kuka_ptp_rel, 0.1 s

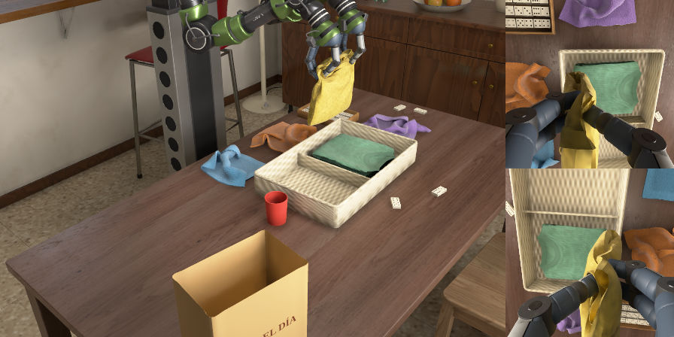R joints -20 10 109 -9 -76 -171, 566 -71 304, 8 -1 -100, -98 -16 -8, 2, tips 0 5 141, 12 23 145, -12 26 145. L joints -20 10 110 -12 -77 -167, 563 73 305, 8 2 -100, 99 -9 7, 0, tips 0 0 142, 12 -14 147, -12 -20 144. Torso joints 757. Base. Camera 1395 -1301 864, -58 63 -51, 75 66 -4

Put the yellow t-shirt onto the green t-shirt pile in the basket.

R: PTP_REL {A1 0.15, A2 0.12, A3 -0.57, A4 0.04, A5 0.68, A6 -0.03}
R: GRIP(0.0)
L: PTP_REL {A1 -0.02, A2 0.06, A3 -0.36, A4 -0.14, A5 0.54, A6 0.06}
